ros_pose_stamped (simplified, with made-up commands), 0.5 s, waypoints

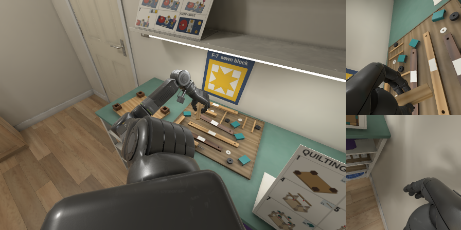R 277 -376 204, -25 4 -97, 95 -16 -26, 96, tips 15 -12 123, 21 106 124, 4 106 125, -13 107 122, -28 104 102. L 250 603 123, 9 20 -98, -92 38 -1, 17, tips 15 -30 124, 24 -62 126, 7 -62 125, -10 -42 56, -22 -42 51. Base. Head 79 44. Camera 5 82 622, 14 71 -69, 98 -19 0
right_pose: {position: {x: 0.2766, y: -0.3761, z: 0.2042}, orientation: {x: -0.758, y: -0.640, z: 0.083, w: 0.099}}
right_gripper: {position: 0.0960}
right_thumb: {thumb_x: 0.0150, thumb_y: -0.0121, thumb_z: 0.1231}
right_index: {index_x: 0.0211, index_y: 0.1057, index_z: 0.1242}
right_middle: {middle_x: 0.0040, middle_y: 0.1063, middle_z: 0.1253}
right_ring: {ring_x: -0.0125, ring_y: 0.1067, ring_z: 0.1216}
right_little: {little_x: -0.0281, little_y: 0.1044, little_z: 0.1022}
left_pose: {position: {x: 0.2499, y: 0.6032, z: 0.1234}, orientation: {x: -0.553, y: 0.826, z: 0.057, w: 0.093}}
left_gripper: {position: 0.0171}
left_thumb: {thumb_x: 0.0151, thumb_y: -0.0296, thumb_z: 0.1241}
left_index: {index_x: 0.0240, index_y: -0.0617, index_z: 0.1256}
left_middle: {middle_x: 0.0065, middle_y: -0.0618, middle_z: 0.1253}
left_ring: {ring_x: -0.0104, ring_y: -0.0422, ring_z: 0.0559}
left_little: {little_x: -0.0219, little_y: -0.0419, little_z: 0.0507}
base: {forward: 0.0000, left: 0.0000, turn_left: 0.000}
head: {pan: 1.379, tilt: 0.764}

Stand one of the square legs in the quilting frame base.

right_pose: {position: {x: 0.2768, y: -0.3765, z: 0.2039}, orientation: {x: -0.758, y: -0.640, z: 0.083, w: 0.099}}
left_pose: {position: {x: 0.0838, y: 0.6980, z: 0.1280}, orientation: {x: -0.686, y: 0.656, z: 0.226, w: 0.220}}
left_gripper: {position: 0.0021}
left_thumb: {thumb_x: 0.0170, thumb_y: -0.0446, thumb_z: 0.1196}
left_index: {index_x: 0.0227, index_y: -0.0539, index_z: 0.1233}
left_middle: {middle_x: 0.0060, middle_y: -0.0548, middle_z: 0.1223}
left_ring: {ring_x: -0.0106, ring_y: -0.0424, ring_z: 0.0557}
left_little: {little_x: -0.0215, little_y: -0.0419, little_z: 0.0506}
